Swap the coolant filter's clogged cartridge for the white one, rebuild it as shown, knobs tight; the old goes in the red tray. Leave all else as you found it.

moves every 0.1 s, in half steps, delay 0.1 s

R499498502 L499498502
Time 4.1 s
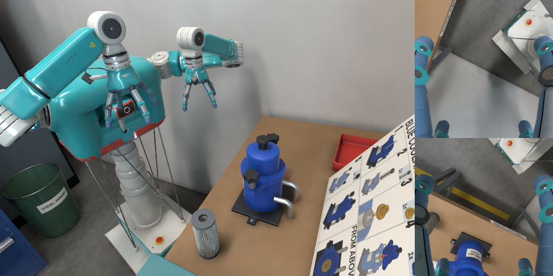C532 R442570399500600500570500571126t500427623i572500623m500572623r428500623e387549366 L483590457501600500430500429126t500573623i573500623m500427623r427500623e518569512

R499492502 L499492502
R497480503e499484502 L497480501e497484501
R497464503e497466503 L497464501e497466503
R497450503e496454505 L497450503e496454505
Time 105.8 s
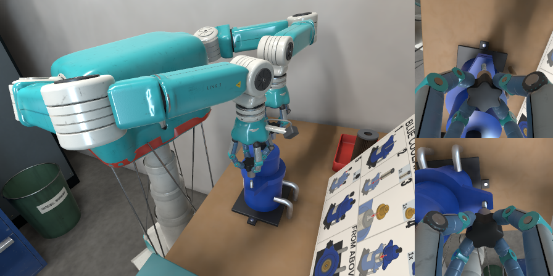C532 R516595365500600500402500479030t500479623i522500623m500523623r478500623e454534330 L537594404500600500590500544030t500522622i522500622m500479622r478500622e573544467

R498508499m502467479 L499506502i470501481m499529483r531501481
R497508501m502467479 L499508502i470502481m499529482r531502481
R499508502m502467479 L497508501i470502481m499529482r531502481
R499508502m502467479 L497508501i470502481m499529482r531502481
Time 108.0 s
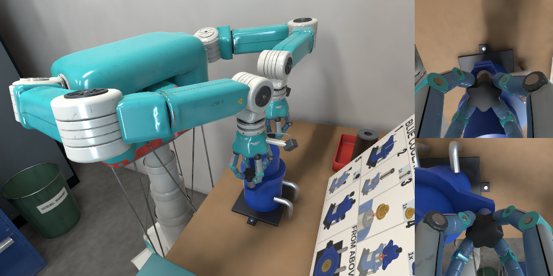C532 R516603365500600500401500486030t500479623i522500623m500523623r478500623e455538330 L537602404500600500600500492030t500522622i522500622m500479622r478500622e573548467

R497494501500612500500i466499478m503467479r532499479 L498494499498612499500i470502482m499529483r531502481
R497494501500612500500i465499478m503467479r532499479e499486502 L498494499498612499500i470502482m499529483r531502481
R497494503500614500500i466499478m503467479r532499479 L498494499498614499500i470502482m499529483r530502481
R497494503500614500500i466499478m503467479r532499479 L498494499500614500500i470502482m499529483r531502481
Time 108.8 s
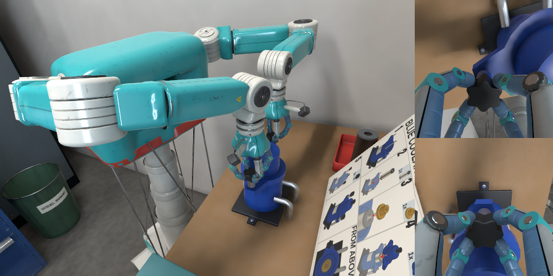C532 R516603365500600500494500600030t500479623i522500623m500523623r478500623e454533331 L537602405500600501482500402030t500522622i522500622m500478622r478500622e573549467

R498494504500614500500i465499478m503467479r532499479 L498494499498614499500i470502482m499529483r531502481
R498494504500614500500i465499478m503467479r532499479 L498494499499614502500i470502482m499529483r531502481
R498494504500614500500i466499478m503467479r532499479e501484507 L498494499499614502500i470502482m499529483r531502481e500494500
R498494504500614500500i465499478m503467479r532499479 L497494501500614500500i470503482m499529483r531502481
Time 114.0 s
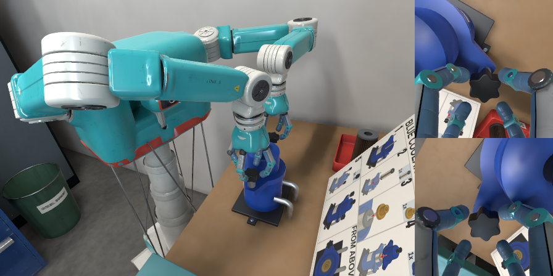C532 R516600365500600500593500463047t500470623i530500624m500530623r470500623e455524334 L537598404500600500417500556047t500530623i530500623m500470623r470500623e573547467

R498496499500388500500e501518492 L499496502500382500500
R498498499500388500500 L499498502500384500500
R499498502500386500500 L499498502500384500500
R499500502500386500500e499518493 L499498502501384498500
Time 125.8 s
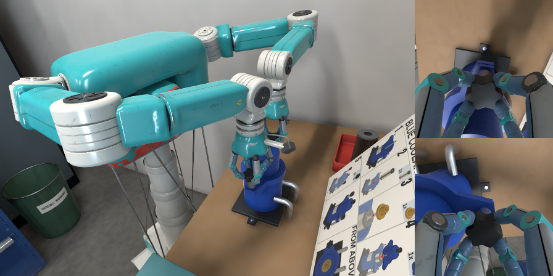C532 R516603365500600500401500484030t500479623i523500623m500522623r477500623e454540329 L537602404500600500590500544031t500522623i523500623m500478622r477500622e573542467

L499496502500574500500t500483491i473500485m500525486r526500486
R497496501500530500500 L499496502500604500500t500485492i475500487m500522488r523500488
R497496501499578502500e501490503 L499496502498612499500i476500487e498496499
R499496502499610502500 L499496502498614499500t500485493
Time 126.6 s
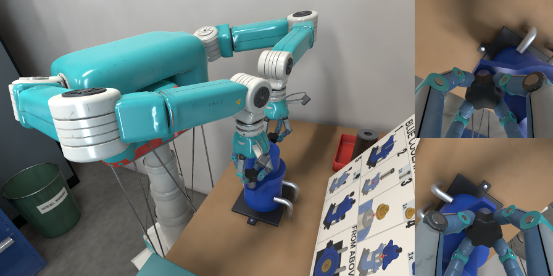C532 R516603365500600500435500576030t500478623i523500623m500522623r477500623e454537330 L537602405499600500559500419031t500522622i523500623m500478622r477500622e573543467

R497496501500620500500e499490502 L498496499500614500500
R497496501500620500500 L498494499500614500500m500530481
R497496501500622500500m501466478e502484505 L498494499498614499500
R497496501500620500500 L498496499497614501500
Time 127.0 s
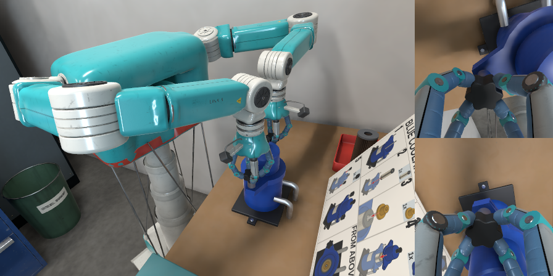C532 R516603365500600500518500598030t500479623i523500623m500522623r478500623e455535330 L537602405500600501479501402030t500522622i522500623m500478622r478500622e573544467

R497496503500620500500 L498494499499614502500
R498496504500620500500e503484508 L498494499500614500500
R499496502500620500500 L498496499498614499500
R498496504500622500500 L498494499497614501500
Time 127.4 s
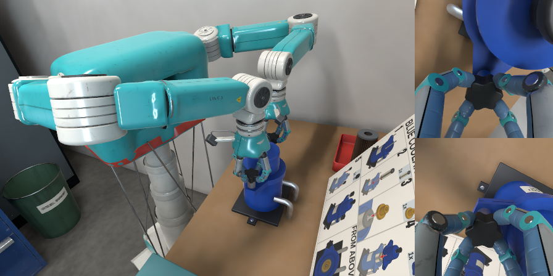C532 R516603365500600500588500548030t500479623i523500623m500522623r478500623e455531331 L537602405500600500413500450030t500522622i522500623m500478622r478500622e573545467

R499496502500622500500e499482506 L498494499499614502500e503496499
R499496502500620500500 L498496499500614500500
R498496504500620500500 L497494501500614500500
R499496502500620500500e502482510 L497494501500612500500
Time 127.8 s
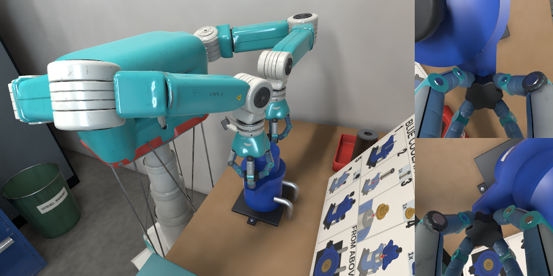C532 R516603365500600500592500462030t500479623i523500623m500522623r478500623e455528333 L537602404500600500405500531030t500522622i522500623m500479622r478500622e573545467

R499496502500620500500 L497496501500614500500
R499496502498620499500e503476514 L497496501500616500500
R499496502500620500500 L497496501502614501500t500485493i475501487m501522489r523501488
R499496502500620500500e504474517 L497496501500614500500i476501487m501521489r523501488
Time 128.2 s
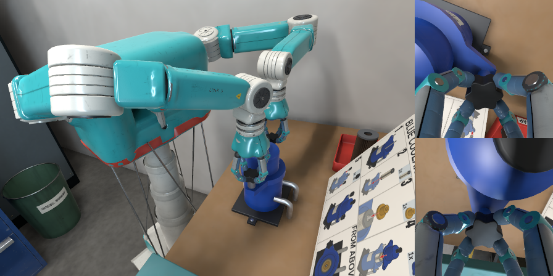C532 R516603365500600500529500404030t500479623i523500623m500522623r478500623e455524335 L537602404500600500460500591030t500522622i522500623m500479622r478500622e573545467

R499496502500620500500 L497496501500614500500t500486493i476501487r523501488
R499496502498590499500 L497496501500584500500i476501487m501521489r523501488
R499496502500542500500 L497496501500538500500i476501487m501521489r523501488
L499496502500510500500i476501487m501521489r523501488
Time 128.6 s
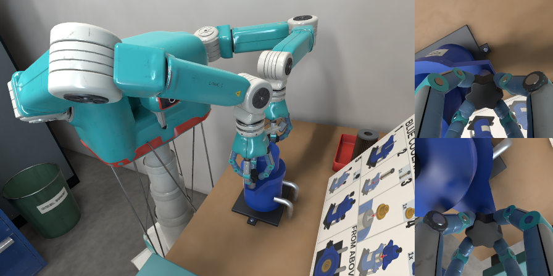C532 R516603365500600500458500409029t500479623i523500623m500522623r478500623e456520338 L537602404500600500526500596031t500523622i523500623m500479622r477500622e573546467

Li476501487m501521489r523501488
Rt500524487i468500480m501467479r532500480 Lt500486494i477501488m501520490r522501489
Rt500512495i483500493m501483493r517500493 Lt500493497i488501495m500510496r511501496
Rt500499500i500500501m500500501r500500501 Lt500501500i500500501m500500501r500500501
Rt500498500i501500500m500501500r499500500 Lt500502500i501500500m500499500r498500500
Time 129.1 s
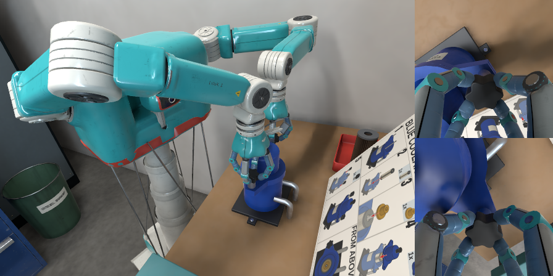C532 R516603365500600500457500410031t500478623i524500623m500523624r477500624e456520338 L537602404500600500528500596032t500524622i523500623m500478623r476500623e573546467

Rt500497500i502500500m500502500r498500500 Lt500503500i502500500m500498500r497500500
Rt500497499i503500499m500503499r497500499 Lt500503500i503500499m500497499r497500499
Rt500494499i506500499m500507499r494500499 Lt500503500i503500500m500497500r497500500
Rt500495500 Lt500501500i503500500m500497500
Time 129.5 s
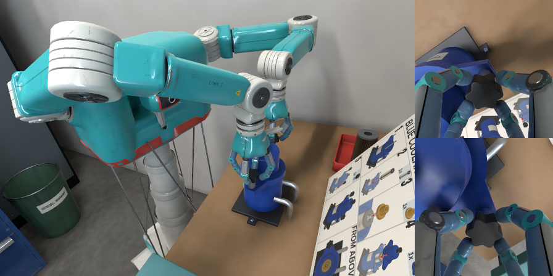C532 R516603365500600500457500410039t500474623i527500623m500526623r473500623e456520338 L537602404500600500528500596038t500527622i526500623m500476622r473500623e573546467

Ri503500500m500504500r496500500 Lm500497500
Rt500497501r499500500 Li501500500m500497500r499500500
Rt500497500 Lm500496500
R497496501 L497496501
R499494502t500496501
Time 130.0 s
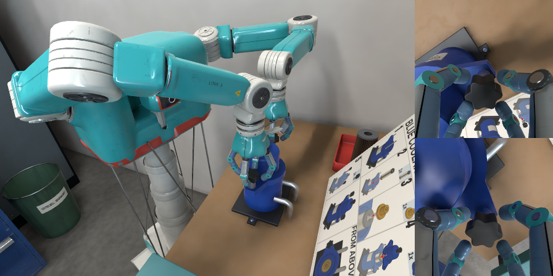C532 R516603365500600500457500410046t500471623i530500623m500530623r470500623e456520338 L537602405500600500528500596039t500528622i528500623m500475622r472500623e573546467

R499488502498490499500 L498494499m500496501
R499484502498474499500 L498492499m500495501
R497486501500444500500 L498488499500490500500
R498490499500412500500t500501500e496510489 L497486501500474500500
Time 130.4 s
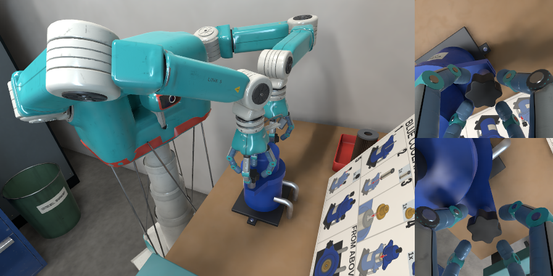C532 R516601366500600500478500403049t500468624i530500623m500530623r470500623e455520337 L537601404500600500525500597041t500528622i528500623m500473622r472500623e573545467

R498492499500394500500e499514491 L497486501500444500500
R499494502500388500500t500502499e500520489 L499488502500410500500i501500500e498486499
R499496502500386500500 L499492502501390498500t500501500i502500500r499500500
R499498502500386500500 L499496502500384500500t500502500
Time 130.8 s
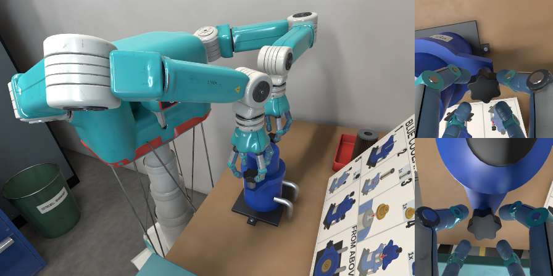C532 R516600365500600500555500417047t500470623i530500623m500530623r470500623e455524334 L537599404500600500467500594044t500528622i529500623m500470623r472500623e573543467

R497498501500386500500e499518491 L497498501500384500500r498500500
R499496502500386500500 L499496502500384500500
R499496502500388500500 L499496502500384500500t500501501
R498498499500386500500e499518493 L499498502500384500500e503492499
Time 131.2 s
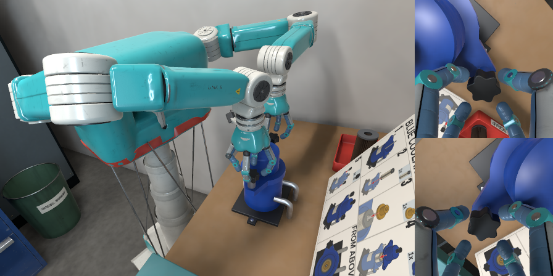C532 R516600365500600500599500485047t500470623i530500623m500530623r470500623e455529332 L537599404500600500407500537046t500530623i530500623m500470623r470500623e573543467

R500498500500386500500 L499498502500384500500
R499496502500386500500 L499496502500384500500
R498498504500386500500e498514495 L497496501500384500500
R497498501500386500500 L498498499500384500500
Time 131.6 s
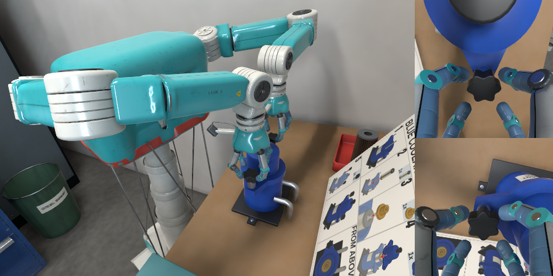C532 R516600365500600500577500564047t500470623i530500623m500530623r470500623e454532331 L537599404500600500411500454047t500530623i530500623m500470623r470500623e573542467

R497498501500386500500e498510495 L499498502500384500500e496492498
R499498502500386500500 L499498502501384498500
R499496502500388500500 L499496502501384498500
R499496502500388500500e499508497 L497496501500384500500
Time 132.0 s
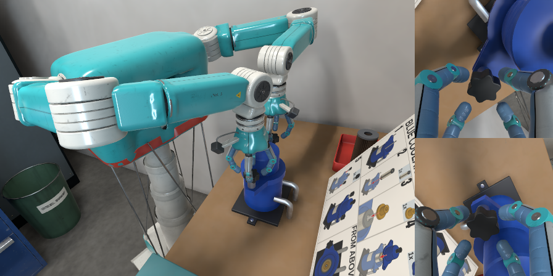C532 R516600365500600500504500600047t500470623i530500623m500530623r470500623e454535330 L537599404500600500477500403047t500530623i530500623m500470623r470500623e572540467

R498498499501386498500 L497498501500384500500
R499498502501386498500 L499498502500384500500
R497498501500386500500e501510498 L500498500500384500500e498492499
R499498502500386500500 L500496500501384498500
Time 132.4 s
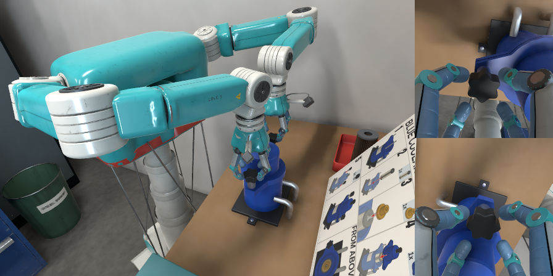C532 R516601365500600500428500569047t500470623i530500623m500530623r470500623e454537329 L537599404499600500558500419047t500530623i530500623m500470623r470500623e572539467

R499498502500386500500 L499496502501384498500
R497504501500386500500e499512497 L497498501500384500500
R499508502501404498500 L499500502500384500500
R499512502501434498500 L499502502500384500500
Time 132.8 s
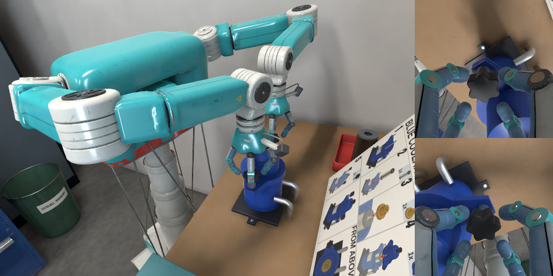C532 R516602365500600500400500497047t500470623i530500623m500530623r470500623e454540329 L537599404500600500600500491047t500530623i530500623m500470623r470500623e572538467

R499510502500464500500 L499508502500402500500
R499504502 L497514501501434498500
L497512501501464498500
L497504501500486500500
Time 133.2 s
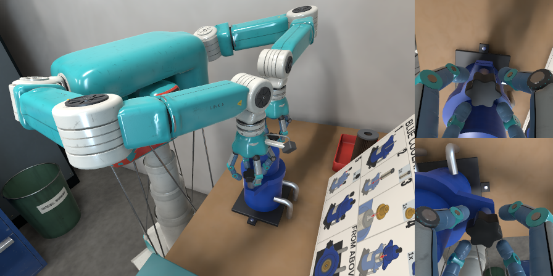C532 R516603365500600500402500481047t500470623i530500623m500530623r470500623e454541329 L537602404500600500590500543047t500530623i530500623m500470623r470500623e572540466

hold
hold
Rt500504500i495500500m500495500r505500500 Lt500494500i495500500m500504500r505500500
Rt500511500i488500500m500488500r512500500 Lt500488500i488500500m500511500r512500500
Rt500511500
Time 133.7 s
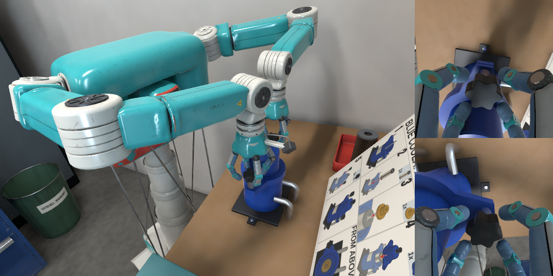C532 R516603365500600500402500482043t500472623i528500623m500528623r472500623e454541329 L537602404500600500590500544043t500527623i528500623m500471623r471500623e572540467

Rt500503499i494500498m500494498r506500498 Lt500499499i494500500m500504500r505500500
Rt500508495i484500492m500486492r516500492 Lt500496498i497500499
Rt500516490i473500484m500475484r526500484 Lt500486494i483500492m500516493r515500493
Rt500519489i469500481m500472482r530500481 Lt500476488i471500483m500528484r527500484
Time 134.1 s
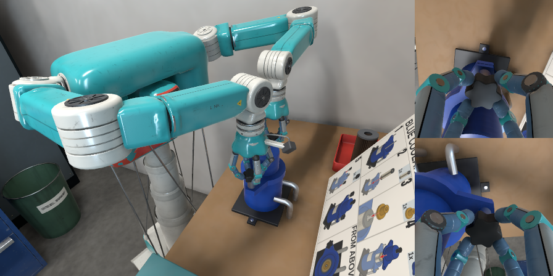C532 R516604365500600500402500482031t500477622i524500623m500522622r476500623e454541329 L537602404500600500590500544036t500525624i523500624m500475624r477500624e572540467

Rt500519490i469500481m500472483r531500481 Lt500475487i469500481m500531482r529500482
Rt500519490i469500481m500472483r531500481 L497496501500510500500t500475487i468500481m500531482r530500482e501492503
L497496501500550500500t500473485i466500478m500533479r532500480
R499494502500508500500 L497496501500592500500
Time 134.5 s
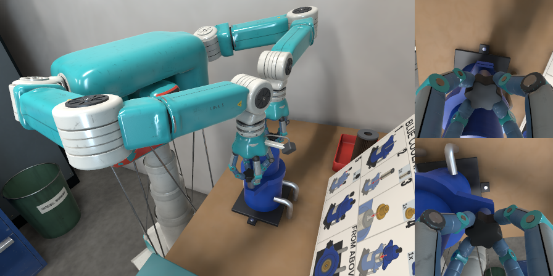C532 R516604365500600500402500482030t500478621i524500622m500521622r477500622e454541329 L537602404500600500593500537032t500523623i522500623m500477623r479500622e572539467

R499494502500548500500 L497496501498610499500
R499494502498590499500e499488502 L497496501499612502500t500474485e501502503
R497494501498608499500 L499496502499612502500
R497494501500612500500 L499496502500614500500
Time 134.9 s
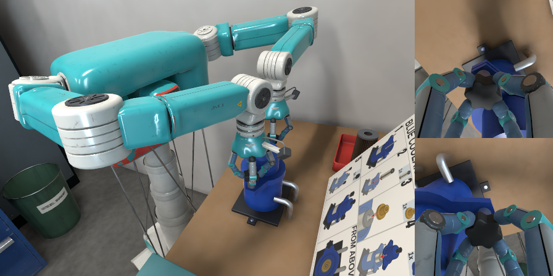C532 R516604365500600500403500525030t500478621i524500622m500521622r477500622e454540329 L537602404500600500591500460032t500522623i522500623m500477623r479500622e572540467

R499496502500612500500e501492503 L497496501500614500500
R499496502499612502500 L497496501500616500500
R497494501499612502500 L499496502500614500500
R497494501499612502500e504486506 L499496502500614500500
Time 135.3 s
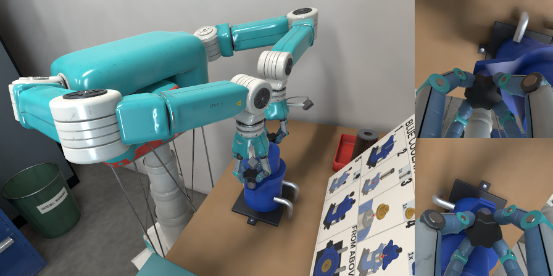C532 R516604365500600501452500588030t500478622i523500622m500521622r477500622e454539329 L537602404500600500531500405032t500522623i522500623m500477623r479500623e573541467

R497494501499612502500 L499496502500614500500
R497494501500612500500 L499496502500614500500
R497494501500612500500e501488503 L500496500500614500500e498498499
R497494501499612502500 L500496500499612502500
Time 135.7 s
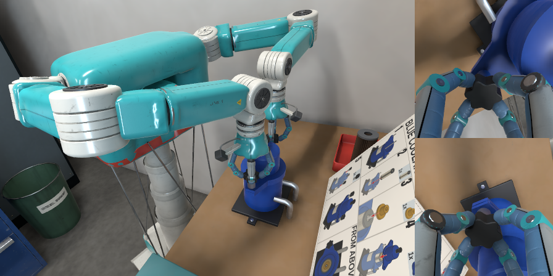C532 R516604365500600500532499595030t500478622i523500622m500521622r477500622e454536330 L537602404500600500449500414032t500522623i522500623m500477623r479500623e573542467

R497494501499612502500 L500496500500612500500
R497494501500612500500e502484505 L500496500500614500500
R497494501500612500500 L500496500500614500500
R497494503500612500500 L500496500500614500500
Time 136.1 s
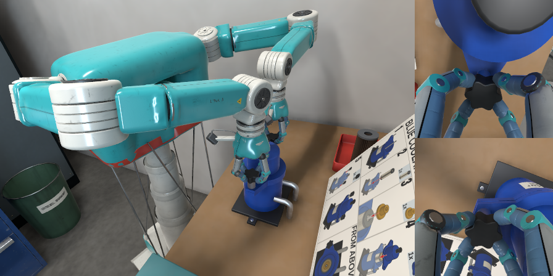C532 R516604365500600500591500541030t500478622i523500622m500521622r477500622e455533331 L537602405500600500402500479032t500522623i522500623m500477623r479500623e573542467

R497494503500610500500e503482508 L498496499500614500500
R499496502500610500500 L498496499500614500500
R498496504500612500500 L498496499497614501500
R499496502500612500500 L498496499500614500500e500498500
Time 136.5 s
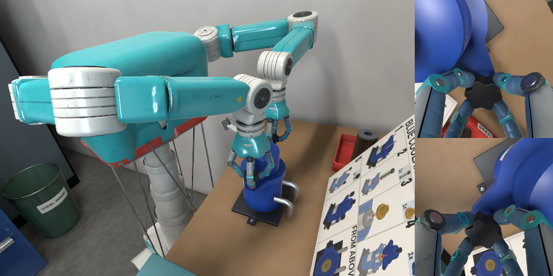C532 R516604365500600500592500461030t500479622i523500622m500521622r477500622e455530332 L537602405500600500419500559032t500522623i522500623m500477623r479500623e573543467

R499496502500612500500 L498496499500614500500
R498494504500614500500e503476512 L498496499500614500500
R499496502500612500500 L498496499500614500500
R499496502500612500500 L498496499500604500500
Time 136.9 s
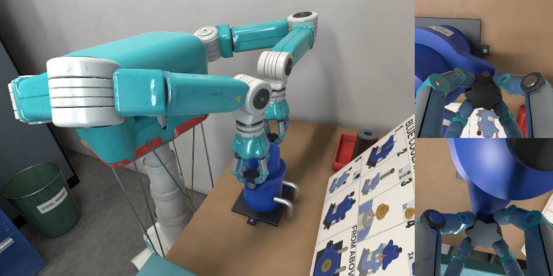C532 R516604365500600500534500406030t500478622i523500622m500521622r477500622e455526334 L537602405500600500490500599032t500522623i522500623m500477623r479500623e573543467

R499496502500612500500 L498496499500562500500
R499496502500602500500t500519489i469499480r531499480e503478514 L497496501500522500500
R499496502500562500500i469499480r531499480
Ri469499481r531499480
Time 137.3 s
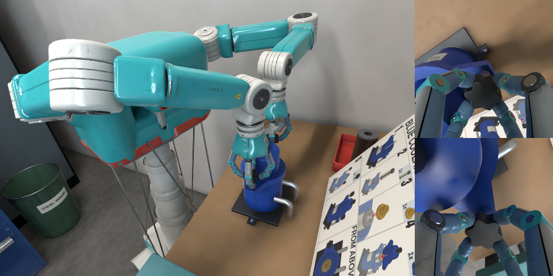C532 R516604365500600500460500408030t500479621i523500622m500521622r477500622e456523336 L537602405500600500528500596032t500522623i522500623m500477623r479500623e573544467

Ri469499481r531499481
Ri469499481r531499481
Rt500514493i477499488m500479489r523499488 Lt500481491i475500486m500525487r524500487
R499494502t500504499i493500498m500493498r507500498 Lt500494498i492500497m500508497r508500497
Rt500499500i501500500m500501500r499500500 Lt500501500i501500500m500499500r499500500
Rt500498500i502500500m500502500r498500500 Lt500502500i502500500m500498500r498500500
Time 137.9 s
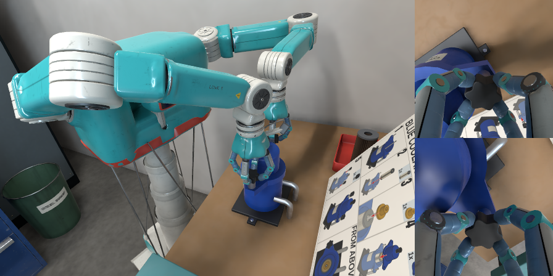C532 R516604365500600500458500409031t500478622i524500623m500522622r476500623e456523336 L537602404500600500528500596034t500523624i523500623m500476623r478500623e573544467

Rt500497500i503500500m500503500r497500500 Lt500503500i503500500m500497500r497500500
Rt500497500i503500500 Lt500504500i505500500m500496500r496500500
Rt500498500m500502500 Lt500505499i506500500m500493500r493500500
Lm500492500r495500500
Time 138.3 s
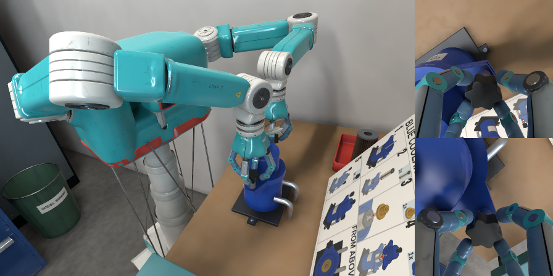C532 R516604365500600500458500409037t500475622i528500623m500525623r473500623e456523336 L537602405500600500528500596040t500528624i527500623m500474623r474500623e573544467

Lm500491501
Lm500490501
Lm500490501
R497496501 Lm500489501
R497492501500496500500t500499500 L497496497m500489501
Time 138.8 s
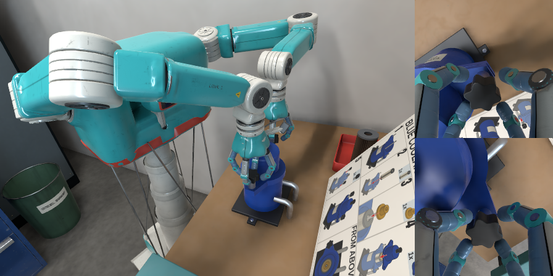C532 R516604365500600500458500409039t500475622i529500623m500527623r473500623e456523336 L537602405500600500528500596045t500531623i530500623m500472623r470500623e573544467

R498486499500482500500 L497494497m500488501
R498484499500462500500t500498501m500502500r498500500 L497490497498496499500m500488501
R498488499500428500500t500497501i501500500m500503500 L497486497498482499500m500488501
R497490501500400500500r498500500 L495484496500462500500m500488501
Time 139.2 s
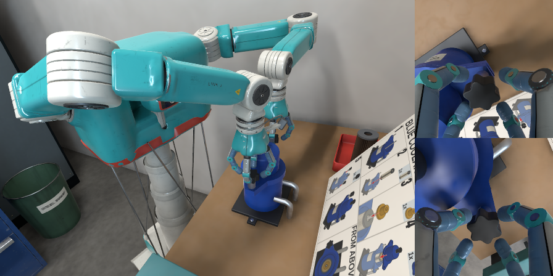C532 R516601365500600500477500403041t500473622i529500623m500527623r472500623e455524335 L537601405500600500525500597048t500531623i530500623m500469623r470500623e573543468

R499494502500388500500r498500500e499512493 L497486497500428500500e496486498
R500496500500386500500t500498500i501500500 L498488499500398500500
R499496502500386500500 L499492502500386500500m500505500
R497498501500386500500m500501500 L499496502500384500500m500509499
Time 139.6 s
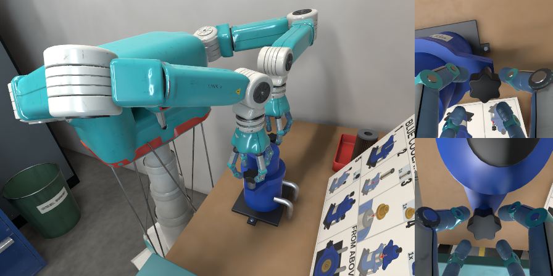C532 R516601365500600500556500417046t500470623i530500623m500529623r470500623e455527333 L537599404500600500467500594058t500531623i530500623m500459624r470500623e573541467

R498498499501386498500e501514494 L499498502500384500500m500510499
R500498500500386500500 L499498502500384500500
R498496504500386500500 L499498502500384500500e497488497
R498498504500386500500 L499498502500384500500
